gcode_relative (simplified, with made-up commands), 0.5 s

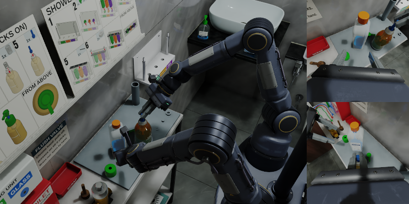R 539 -4 184, 40 60 -70, 83 -55 0, 9. L 520 161 149, 57 -42 -71, -59 -81 1, 70. Base. Camera 100 729 1098, 34 -63 -70, -88 -48 1

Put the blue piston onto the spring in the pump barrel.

T1 G91 G1 X-0.2 Y-1.1 Z6.8 A0.0 B0.0 C0.0 S24.5
T2 G91 G1 X4.3 Y2.4 Z-5.8 A2.1 B3.1 C0.1 S67.0
